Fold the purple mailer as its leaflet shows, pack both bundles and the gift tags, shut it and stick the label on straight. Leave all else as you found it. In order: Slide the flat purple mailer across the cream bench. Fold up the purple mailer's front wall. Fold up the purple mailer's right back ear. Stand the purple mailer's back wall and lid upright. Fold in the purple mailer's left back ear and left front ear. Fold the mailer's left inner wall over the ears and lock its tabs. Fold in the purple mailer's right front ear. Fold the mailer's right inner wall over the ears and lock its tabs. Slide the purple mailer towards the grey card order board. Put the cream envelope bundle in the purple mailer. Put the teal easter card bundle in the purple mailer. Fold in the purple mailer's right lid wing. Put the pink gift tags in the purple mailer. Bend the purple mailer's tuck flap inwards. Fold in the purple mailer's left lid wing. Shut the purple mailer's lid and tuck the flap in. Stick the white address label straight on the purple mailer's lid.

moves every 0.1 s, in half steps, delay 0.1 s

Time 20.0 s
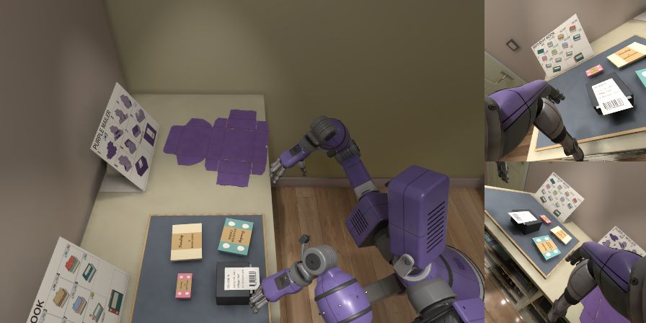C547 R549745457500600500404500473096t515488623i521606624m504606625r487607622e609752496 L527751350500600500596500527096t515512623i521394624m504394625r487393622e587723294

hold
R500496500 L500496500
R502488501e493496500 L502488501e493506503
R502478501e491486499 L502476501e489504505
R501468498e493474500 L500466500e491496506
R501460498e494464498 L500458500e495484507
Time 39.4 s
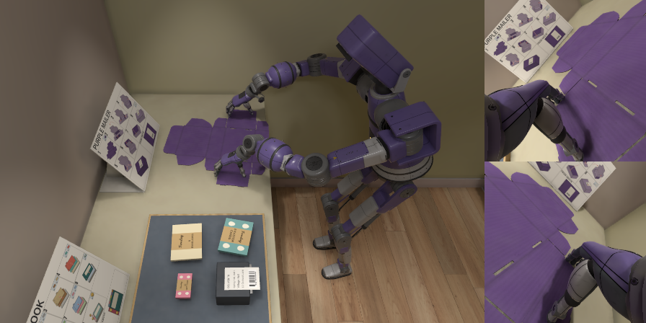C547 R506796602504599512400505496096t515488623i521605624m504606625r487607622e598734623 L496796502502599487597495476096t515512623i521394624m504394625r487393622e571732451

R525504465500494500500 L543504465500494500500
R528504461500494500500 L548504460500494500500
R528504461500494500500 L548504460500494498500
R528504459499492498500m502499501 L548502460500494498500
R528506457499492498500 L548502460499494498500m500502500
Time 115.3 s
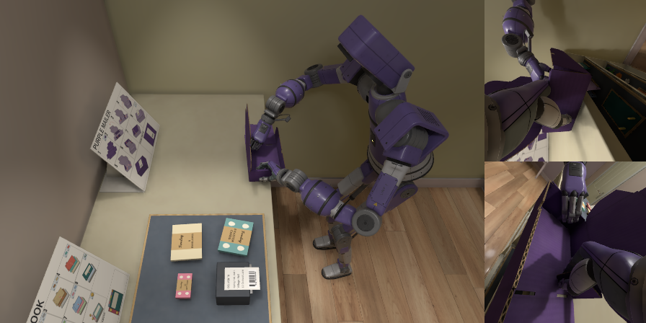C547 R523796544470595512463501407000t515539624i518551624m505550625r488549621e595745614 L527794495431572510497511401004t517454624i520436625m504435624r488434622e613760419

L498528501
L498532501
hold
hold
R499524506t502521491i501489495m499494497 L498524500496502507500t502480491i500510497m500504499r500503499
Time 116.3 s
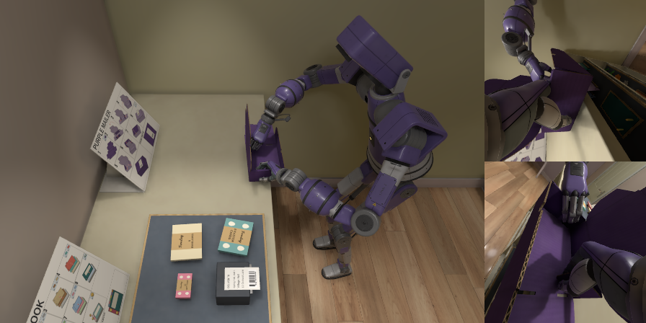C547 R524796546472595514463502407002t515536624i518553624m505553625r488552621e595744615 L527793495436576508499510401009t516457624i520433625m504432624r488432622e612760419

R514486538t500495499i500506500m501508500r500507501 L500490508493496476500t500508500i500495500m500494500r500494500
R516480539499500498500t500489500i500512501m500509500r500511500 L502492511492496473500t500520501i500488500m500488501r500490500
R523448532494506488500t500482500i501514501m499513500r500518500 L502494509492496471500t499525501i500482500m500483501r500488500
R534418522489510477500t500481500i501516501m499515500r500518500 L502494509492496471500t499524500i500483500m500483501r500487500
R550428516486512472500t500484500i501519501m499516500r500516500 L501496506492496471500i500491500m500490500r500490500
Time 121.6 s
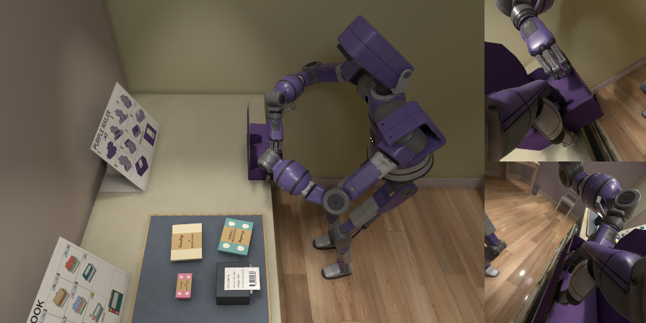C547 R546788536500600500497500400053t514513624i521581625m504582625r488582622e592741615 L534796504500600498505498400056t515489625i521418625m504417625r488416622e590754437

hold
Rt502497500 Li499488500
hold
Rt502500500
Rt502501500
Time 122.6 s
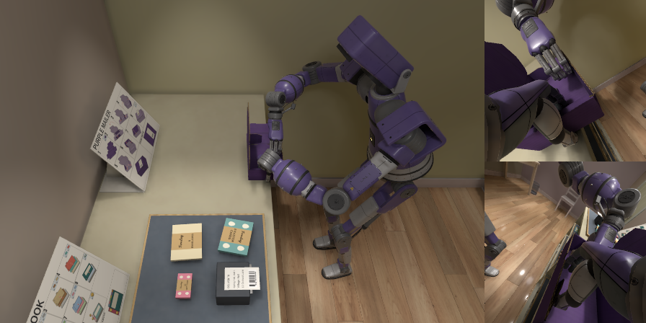C547 R546788536500600500497500400057t515510624i521582625m504582625r488583622e592741616 L534796504500600499506499400059t515489625i520412626m504417625r488416622e590754437

R486492542500508500500t500506500i500496500m500496500r500495500 Li500499500
R478482577499520498500t500504500i500498500m500499500 Li501500500
R479466581497530493500t501513499i500494500m500497500 Li501501500
R487456563496534489500t501522497i500488499m500494499 L503530497i501502500
R497468547494534488500t501524495i500486498m500492498 Li501502500
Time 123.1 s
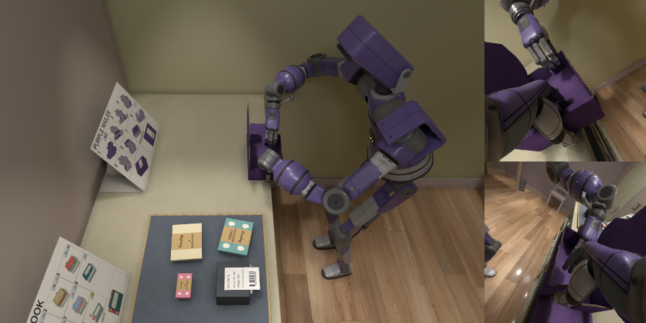C547 R543781551504600498479499402037t516524623i521574625m504577625r488578622e599732624 L534796504499600499506499400058t515489625i521413625m504419625r488416622e590754437

R505488538492534492500t499492501i500504500m500501500 Li501503500m498493502
R509500533491534494500i500509501
R509502533491536494500 Li501504501m498492503
R509504533490536491500 Li501505501
R509504533490534491500 Li501506501m498491503
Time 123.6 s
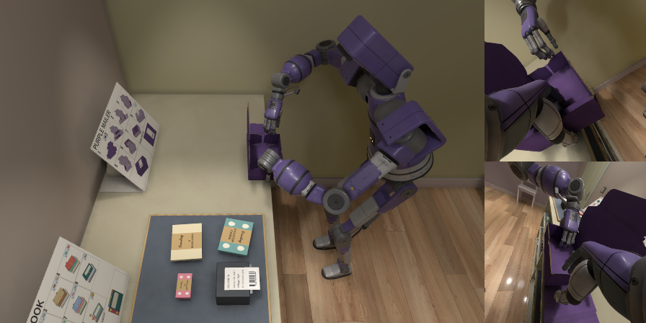C547 R546780561509599487446494416047t515516624i521577625m504578625r488578622e609720632 L534796505499600499506499400057t515489625i521413625m504419625r488416622e590754437

R508504535489534493500 Li501507500
R509504533489534493500 Li501507500m498490502
R511504533489534493500 Li501508500
R511504531489534493500 Li501509500m498489502
R511504533490536491500
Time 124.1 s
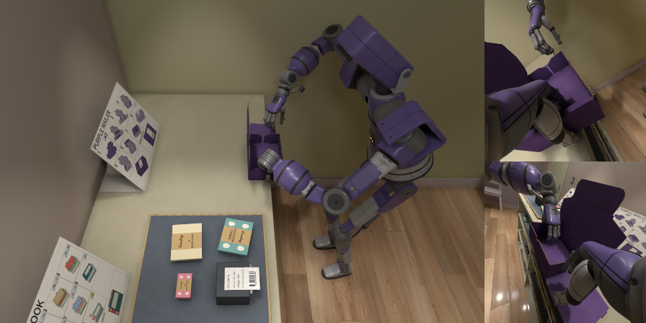C547 R549780569509596475424491436047t515516624i521577625m504578625r488578622e614702636 L534796505499600499506499400057t515489625i521414625m504419625r488416622e590754437

R509504533490534491500 Li501510500m498488502
R509502533489534493500
R509502531491532494500 Li501506501m499493502
R506502520495520495500 Lt500495499i500505500m500501500r500506500
Lt500490499i500506500m500504500
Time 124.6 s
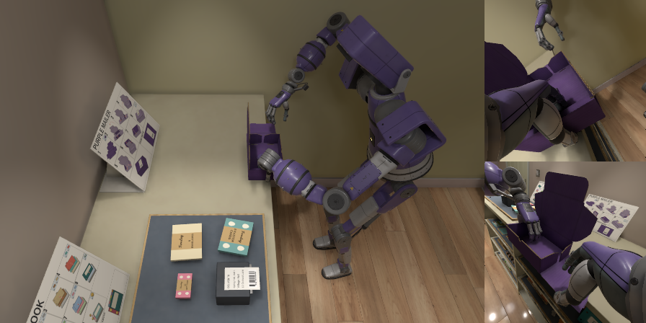C547 R552781576506593465409491460047t515516624i521577625m504578625r488578622e617692636 L534796505499600499506499400058t515488625i521414625m504416625r488417622e590754437

R498502501500500500500 Lt501486498i500509499m500506499
Lt501489499i500508500m500505500
Lt500492499i500507500
Lt500495500i500506501
Lt500497500i500505501m500502501
Lt500498500i500504501m500501501
Lt500499500
Lt500499500i500503501
Lt500499500
Lt500500499m500500501
hold
Lt500501500i500502500
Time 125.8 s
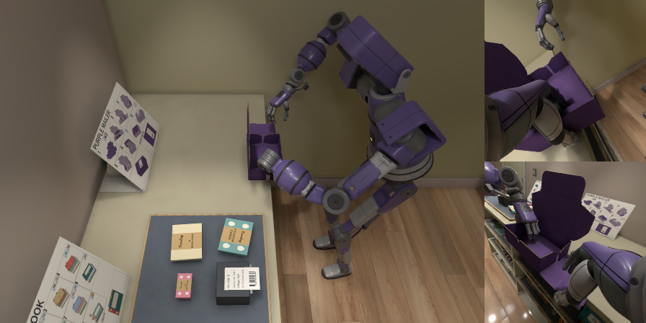C547 R552781576506594465409491460047t515516624i521577625m504578625r488578622e617692636 L534796505500600499506499400056t515488624i521414625m504419625r488422622e590754437

Re504508501
Re510516502 Li500503500m500498500r500497500
Re512518503 Lm500498501r500495500
Re510516502 Lt500499500
Re510516502
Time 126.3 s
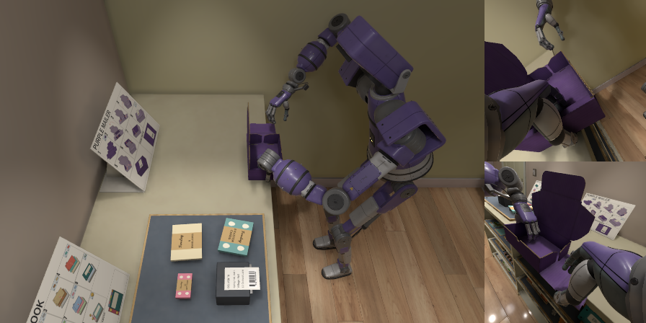C547 R552781576506593465409491460047t515516624i521577625m504578625r488578622e620695636 L534796505500600499506499400057t515489624i521414624m504419624r488418622e590755437

Re510514502
Re510514502 Li500503501
Re510514502
Re512514503
R498502500
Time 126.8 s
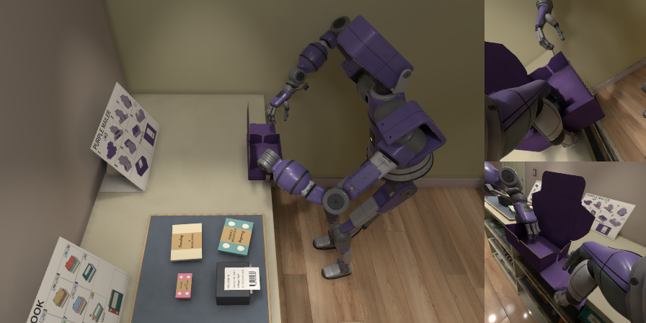C547 R552780576506593465409491460047t515516624i521577625m504578625r488578622e622698637 L533796505500600499506499400057t515488624i521414625m504419625r488417622e590754437

Re508516502
hold
Re510516502
hold
Re512516501 Le501504502
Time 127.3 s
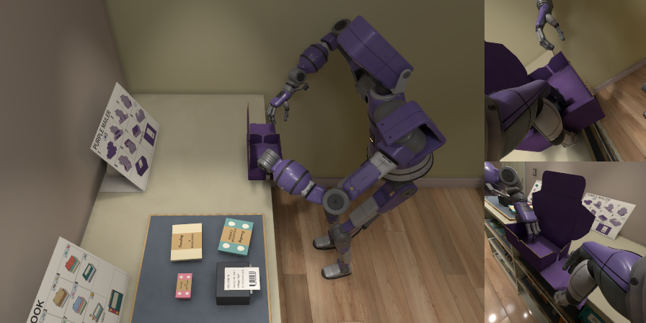C547 R552781576506593465409491460047t515516624i521577625m504578625r488578622e624702637 L534796505500600499506499400057t515488624i521414625m504419625r488417622e590755437

Re512518501 Le501500504
Re512518501 Le503500505
Re508516500
Re513518499 Le500508502
Re515522499 Le500504502
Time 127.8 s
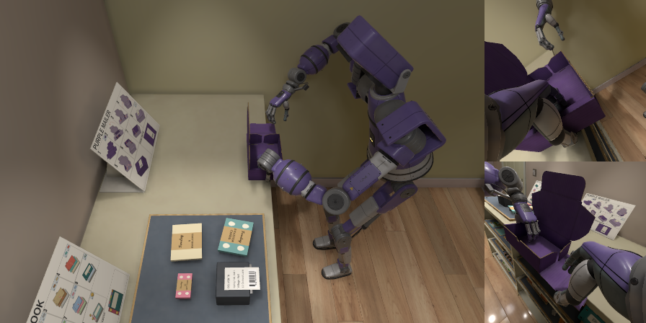C547 R552781576507594465409491460047t515516624i521577625m504578625r488578622e627706637 L534796505500600499506499400057t515488624i521414625m504419624r488417622e590755437

Re517522498
Re515524497
Re515532495
Re515532495
Re520538494
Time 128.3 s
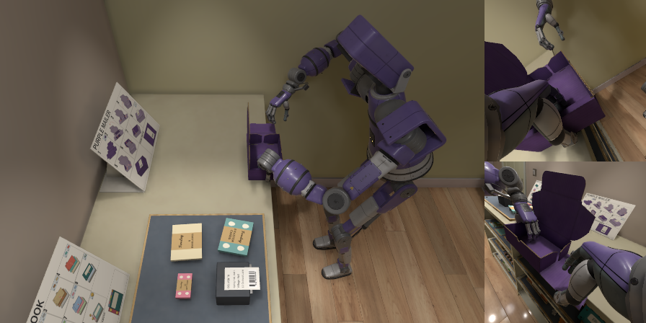C547 R552781576506594465409491460047t515516624i521577625m504578625r488578622e631714637 L534796505500600499506499400057t515488624i521414625m504419625r488417622e590754437

hold
Re509514498
hold
hold
R501508523490514498500e521500499
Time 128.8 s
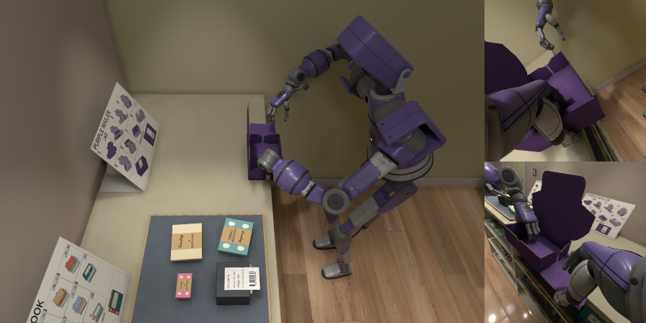C547 R552781576506594465409491460047t515516624i521577625m504578625r488578622e633718636 L534796505500600499506499400057t515488624i521414625m504419625r488417622e590754437

R502516544481526495500e536504496
R506522555476530496500e542502496 L504530493
R503522556476532496500e543506494
R506524555476532496500e544522488 L504532493
R504522552476532496500
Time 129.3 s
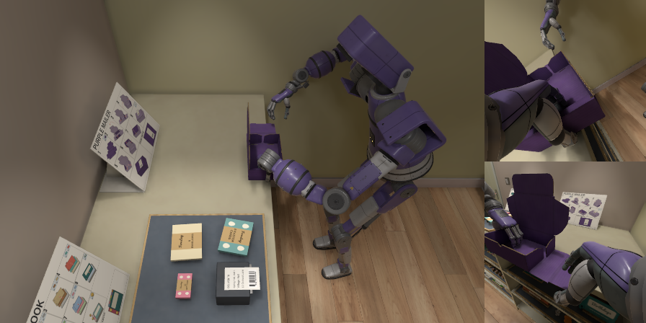C547 R553785588498584447401489487047t515516624i521577625m504578625r488578622e644720634 L533796505500600499506499400057t515488624i521414625m504419625r488417622e590754437

R504522542481526495500e532530485
R503520530484518496500e514512493 Lm500500501r500506500
R502518519485512501500e494480507 Lm500498501r500502500
R501520521488512499500e471454518 Lm500500501r500505500
R500520516492510498500e460450519
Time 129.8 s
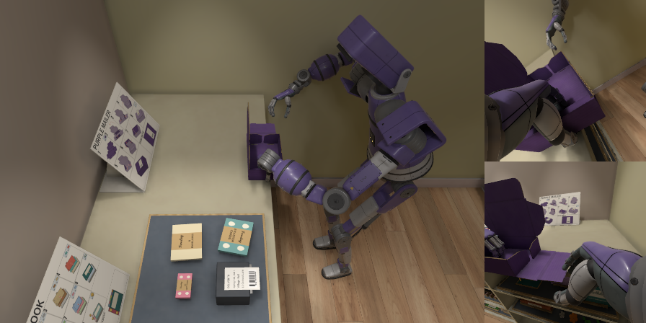C547 R554790596489575435401490505047t515516624i521577625m504578625r488578622e646719634 L534796505500600499506499400057t515488624i521414625m504420624r488421622e590754437

R498514508e475472511
R498506501e489490504
hold
hold
hold
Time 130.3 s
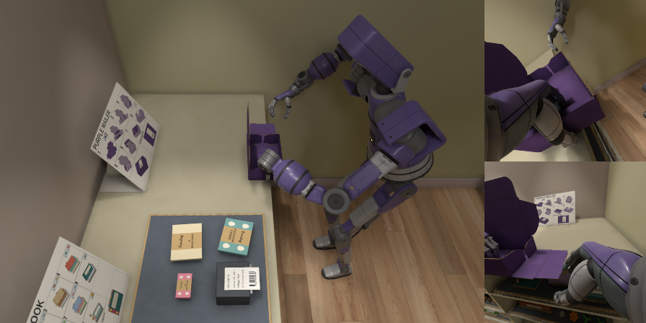C547 R554791597488575435401490508047t515516624i521577625m504578625r488578622e642715635 L533796505500600499506499400056t515489624i521414625m504420625r488423622e590754437

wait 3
R498500501
R497498503502500500500
R494496507
R494494509504498499500
R493494511506496499500
R491490512506496499500
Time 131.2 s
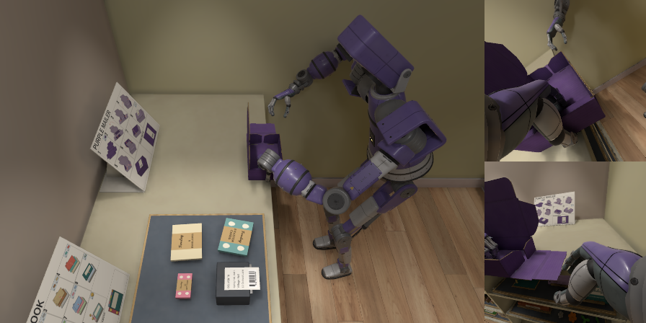C547 R554790599489577437401490506047t515516624i521577625m504578625r488578622e642713636 L533796505500600499506499400056t515489624i521414625m504420625r488423622e590754437

R489488514508496500500
R487486511508494500500e482476506
R486486509508492500500e478472505 Le503502505
R484486508508492500500e476474505 Le503506505
R481484504510490500500e475478502
